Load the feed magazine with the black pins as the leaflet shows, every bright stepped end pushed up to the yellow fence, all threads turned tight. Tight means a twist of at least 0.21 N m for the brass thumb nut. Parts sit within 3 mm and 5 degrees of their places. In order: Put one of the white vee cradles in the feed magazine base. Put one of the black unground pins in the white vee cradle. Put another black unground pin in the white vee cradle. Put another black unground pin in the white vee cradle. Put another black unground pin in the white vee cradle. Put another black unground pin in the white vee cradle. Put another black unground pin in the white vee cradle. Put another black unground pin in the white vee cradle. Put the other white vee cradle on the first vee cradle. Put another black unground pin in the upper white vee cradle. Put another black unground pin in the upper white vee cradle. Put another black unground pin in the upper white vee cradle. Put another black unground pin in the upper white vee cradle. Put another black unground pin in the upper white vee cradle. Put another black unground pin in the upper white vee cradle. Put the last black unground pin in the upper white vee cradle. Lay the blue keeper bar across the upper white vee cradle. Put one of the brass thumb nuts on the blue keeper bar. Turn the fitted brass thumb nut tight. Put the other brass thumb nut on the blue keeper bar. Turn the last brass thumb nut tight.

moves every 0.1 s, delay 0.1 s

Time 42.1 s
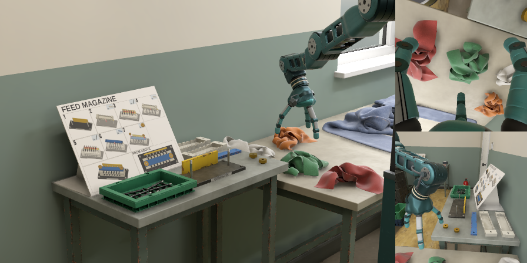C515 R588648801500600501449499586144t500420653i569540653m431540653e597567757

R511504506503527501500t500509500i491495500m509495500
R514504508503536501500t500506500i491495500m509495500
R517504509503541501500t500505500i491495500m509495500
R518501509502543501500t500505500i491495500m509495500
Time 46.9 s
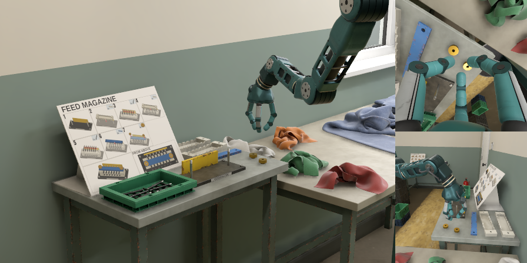C515 R551646803500600500572500431025t500479652i518510652m482510652e589596730

B501500512
B501500513
B502500514
B502500515
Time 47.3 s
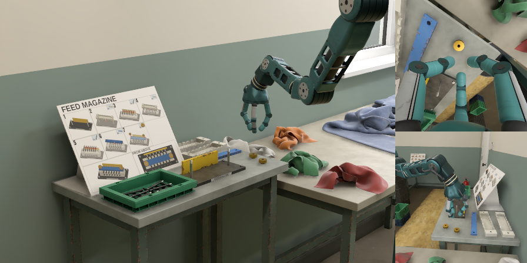C515 R546646800500600500575500434025t500479652i518510652m482510652e586596729

B502500516
B502500516
B502500517
B502500518
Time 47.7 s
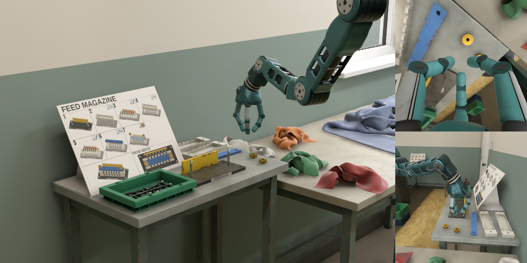C515 R540646797500600500578500437025t500479652i518510652m482510652e583596727

B502500519
B502500519
B502500519
B502500518
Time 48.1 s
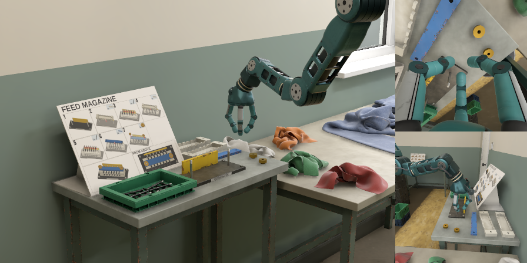C515 R532646792500600500581500441025t500479652i518510652m482510652e580596725

B502500518
B502500518
B502500518
B502500518
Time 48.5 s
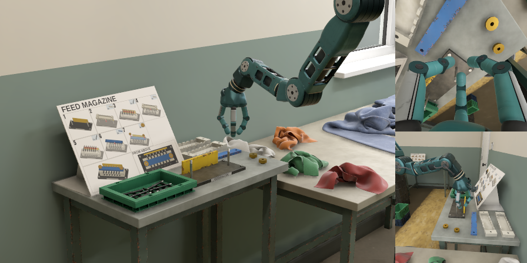C515 R526646788500600500584500446025t500479652i518510652m482510652e576596723

B502500517
B502500516
B502500515
B501500514
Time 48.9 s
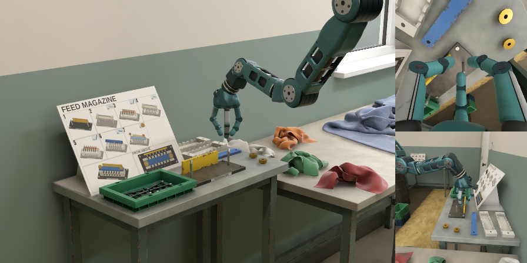C515 R520646783500600500586500450025t500479652i518510652m482510652e573596721

B501500512
B501500511
B502500510
B501500509
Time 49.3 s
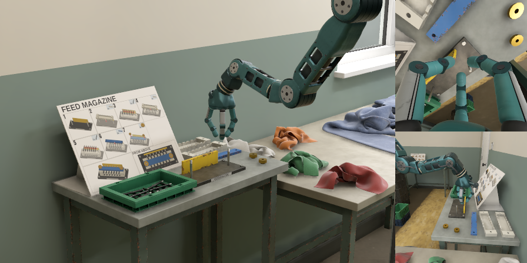C515 R516646780500600500588500453025t500479652i518510652m482510652e571596719

B501500507
B500500505
B501500504
hold
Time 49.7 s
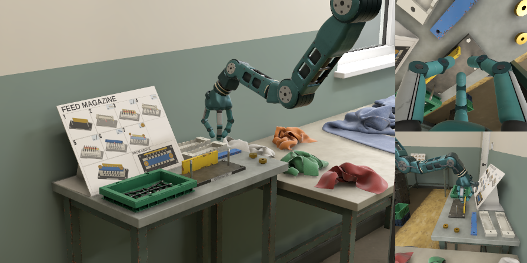C515 R513646778500600500589500454025t500479652i518510652m482510652e570596718

hold
hold
hold
hold
hold
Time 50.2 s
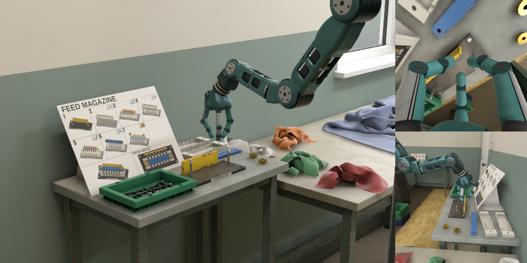C515 R513646778500600500589500455025t500479652i518510652m482510652e569596718

hold
hold
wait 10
R504500502
R509501505
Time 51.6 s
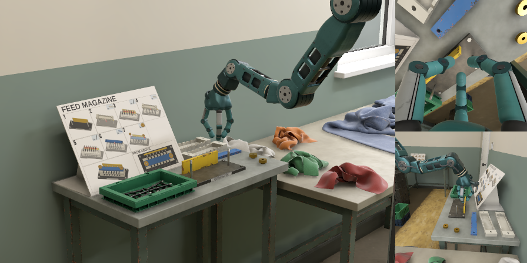C515 R513646778500600500589500455025t500479652i518510652m482510652e569596718

R518501509
R526502513
R532502516
R535502517
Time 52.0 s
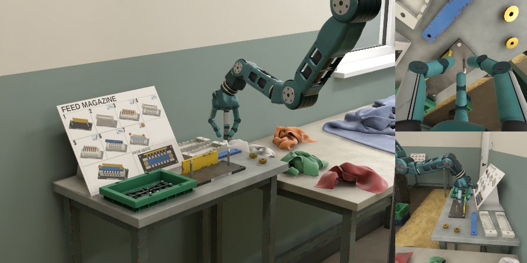C515 R521647782500600500589500455025t500479652i518510652m482510652e572597719

R531502515
R525502512
R515502508
R508501505
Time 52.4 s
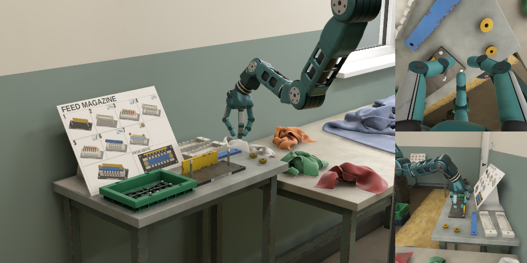C515 R533647788500600500589500455025t500479652i518510652m482510652e578598721

hold
hold
hold
B497500504
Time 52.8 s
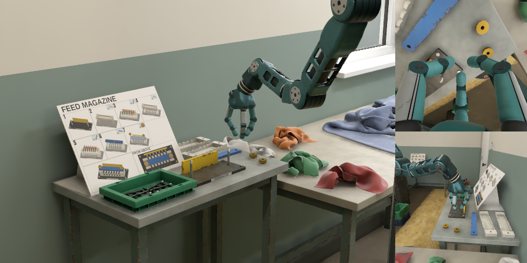C515 R534647788500600500589500455025t500479652i518510652m482510652e579598722

B490500515
B478499532
R502499498 B467499548
B458498560
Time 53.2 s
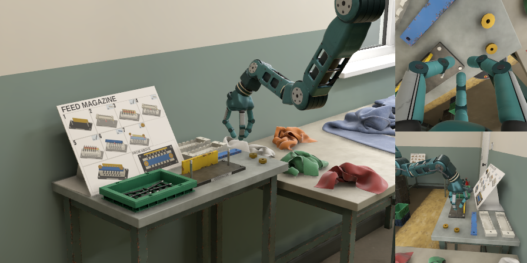C515 R532648782500600500592500460025t500479652i518510652m482510652e581598719

R504498498 B452497569
R501499499 B449497574
B450497572
B454497567
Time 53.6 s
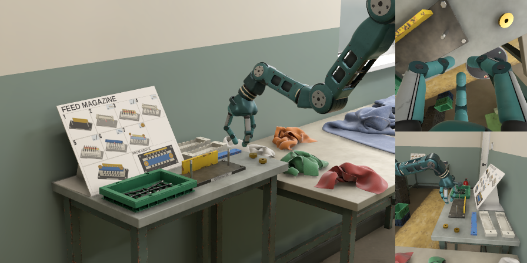C515 R533647760500600500598500478025t500479652i518510652m482510652e592598709

R499501501 B460498559
B469498544
R499500501 B480499528
R498501501
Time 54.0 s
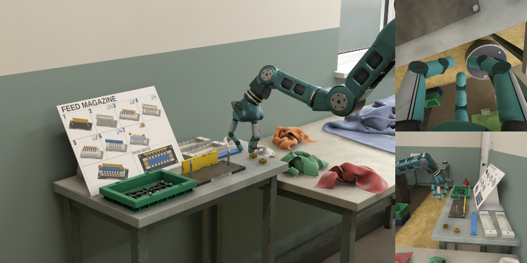C515 R536647744500600500600500494025t500479652i518510652m482510652e603598702

R498501502 B504499497
R497502501 B516499488
B527499481
B537499476
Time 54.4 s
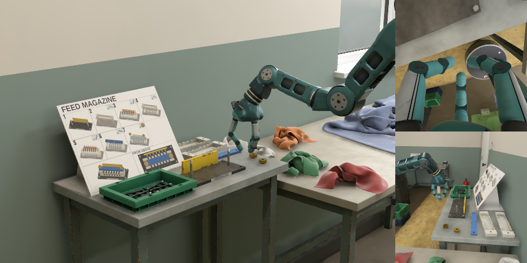C515 R535647746500600500600500492025t500479652i518510652m482510652e603598702

R498501500 B546498470
B554498463
B560498458
B565497455
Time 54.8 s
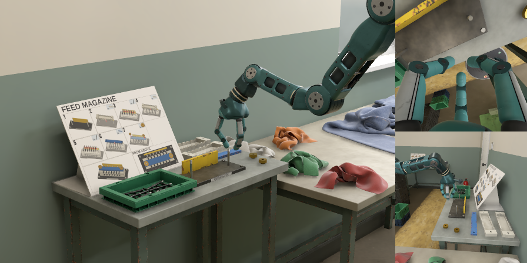C515 R523647754500600500599500483025t500479652i518510652m482510652e588598704

B569497451
R500500501 B572496449
B573497449
B572497450
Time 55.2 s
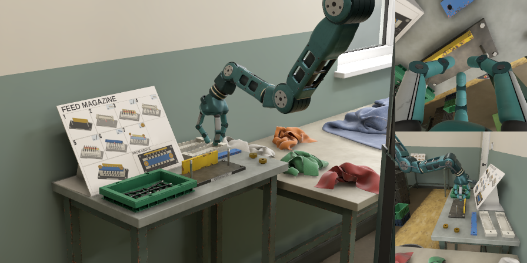C515 R507647769500600500595500469025t500479652i518510652m482510652e565598709

B568497452
B564497453
B558497459
B551498465
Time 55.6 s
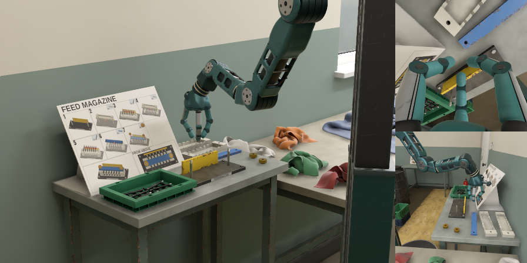C515 R494648786500600500590500456025t500479652i518510652m482510652e543598719

B542498471
R501499499 B532499478
B522499485
B512499492
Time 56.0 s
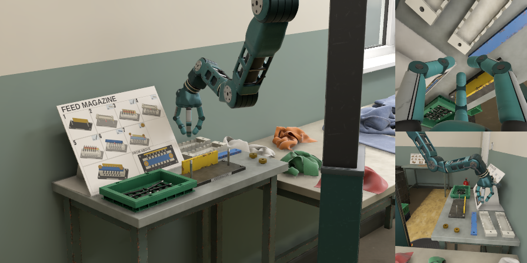C515 R487648796500600500586500449025t500479652i518510652m482510652e530598726

hold
R502499499
hold
hold
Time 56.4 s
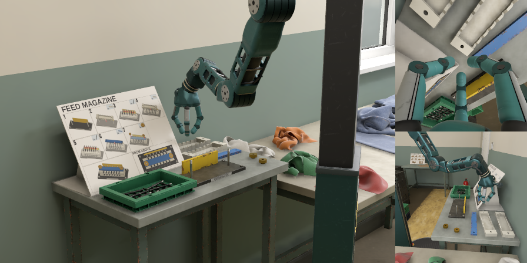C515 R486647797500600500586500449025t500479652i518510652m482510652e527598727

hold
hold
hold
hold
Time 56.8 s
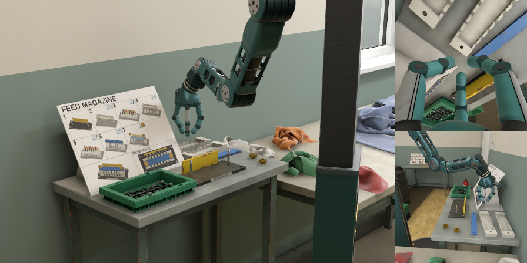C515 R486648797500600500586500449025t500479652i518510652m482510652e527598727

R501500500 B500500500
R505502503500501500500
R509506507500502500500
R518511514500504500500
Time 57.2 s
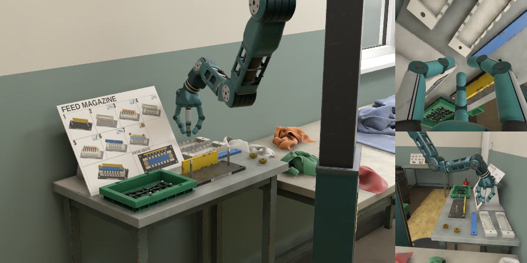C515 R488648798500600500585500448025t500479652i518510652m482510652e527598728

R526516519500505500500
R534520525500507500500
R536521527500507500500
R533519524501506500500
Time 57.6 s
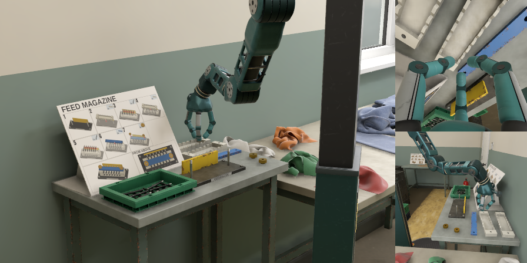C515 R499655806500600500581500441025t500479652i518510652m482510652e531596731

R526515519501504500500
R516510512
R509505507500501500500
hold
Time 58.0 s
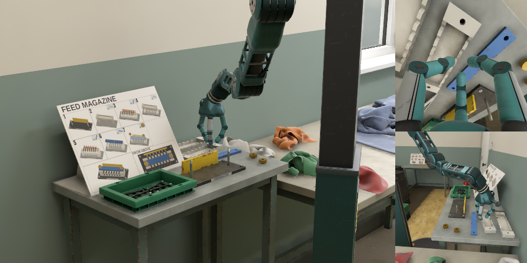C515 R508661813500600500578500437025t500479652i518510652m482510652e535592738

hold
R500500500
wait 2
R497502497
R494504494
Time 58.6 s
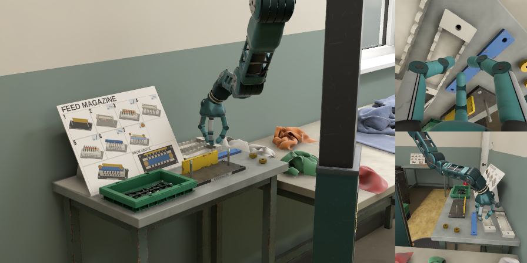C515 R509661814500600500578500437025t500479652i518510652m482510652e535591739

R490507490
R488509488
R489514489
R492516492
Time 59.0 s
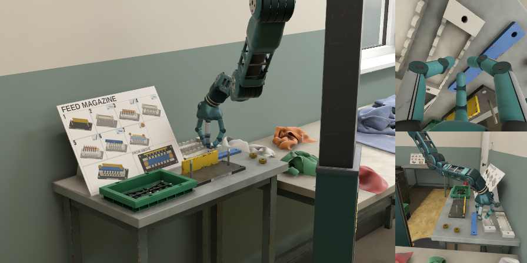C515 R505664810500600500578500437025t500479652i518510652m482510652e534593736

R496514496
R499512499
R500508500
R500504500
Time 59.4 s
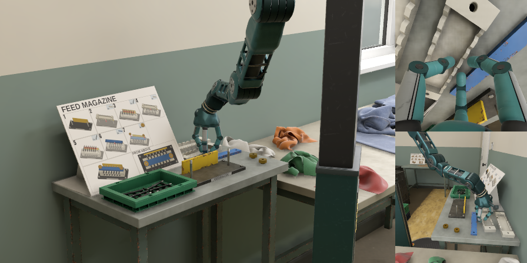C515 R503670808500600500578500437025t500479652i518510652m482510652e533594735

hold
hold
Rt500502500i498499500m502499500
Rt500504500i496498500m504498500
hold
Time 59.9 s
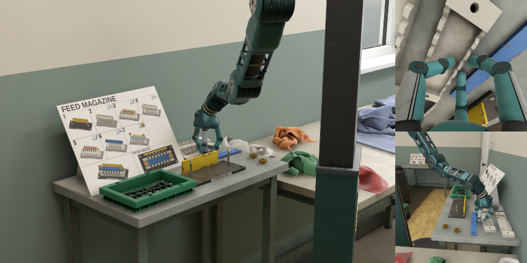C515 R503670808499600500578500437024t500480652i518510652m482510652e533593736

Rt500504500i496497500m504498500
Rt500504500i496498500m504498500
Rt500504501i496497500m504497500
Rt500504501i495497500m505497500
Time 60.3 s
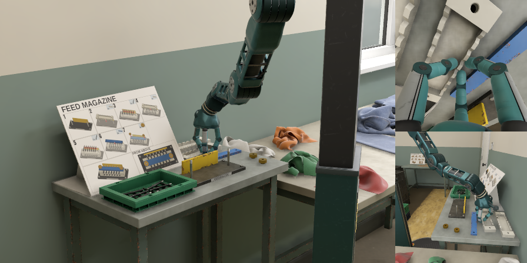C515 R503670808499600500578500437014t500485652i513508653m486508653e533593736

Rt500504500i495497499m505497499
Rt500500499i494496499m506497499
Rt500502499i497498499m503498499
Rt500511495i487493492m513493492
Rt500520490i478487484m522487484
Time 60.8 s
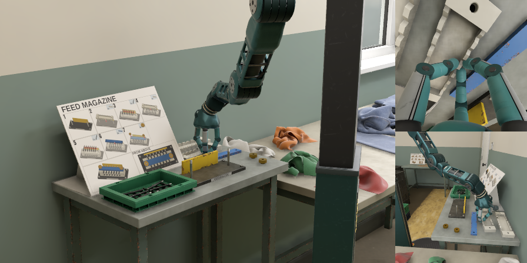C515 R503670808499600500578501437008t500486653i510506654m490506653e533593736

Rt500525485i472484477m528484477
Ri474485479m526485479
Ri476485480m524485480
Rm523486481
Ri477485480m523485481
Ri477485481m523485481
R499501500i477485481m523485481
R499500500i477485481m523485481
R500496500i477484481m522485481
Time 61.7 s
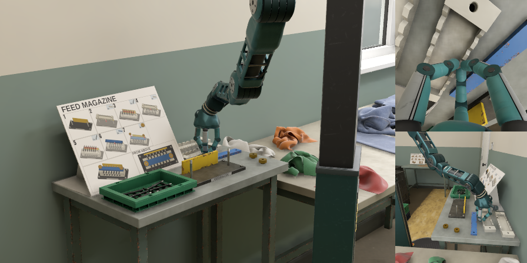C515 R503670808499600500578501437002t500487652i507504651m493504651e533594735

R500492500i477484481m522484481
R500489500i478484481m522484482
R500488500i475486479m525486479
R500489499
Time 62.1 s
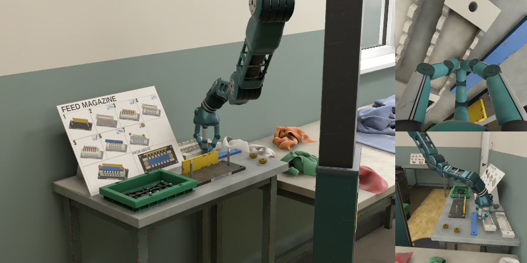C515 R503667808500600500578500437001t500487653i506504651m494504651e533594735

R500492500
R500496500
hold
hold
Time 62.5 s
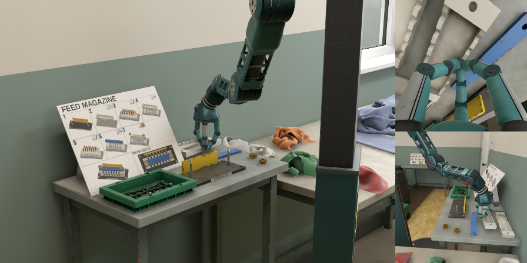C515 R503664808500600500578500437001t500487653i506504651m494504651e533595734

R503498499
R506496497
R511492494500501500500
R515489491500502501500
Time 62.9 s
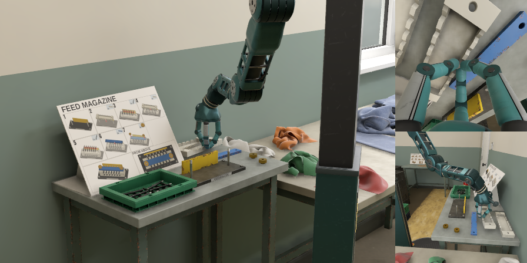C515 R505664807500600500578500437001t500487653i506504651m494504651e534596733

R518486485500502501500
R519484479500502501500
R517483472500502500500
R513483467500502500500
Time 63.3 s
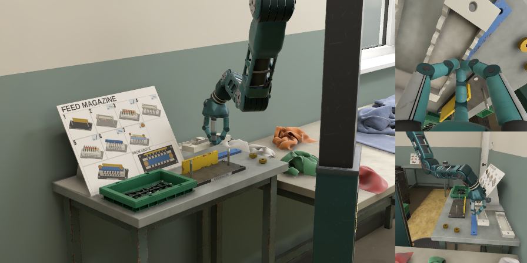C515 R512658801499600500576501435001t500487653i506504651m494504651e538601725

R510483463499502500500
R508483461499502500500
R506485460500502500500
R505487460
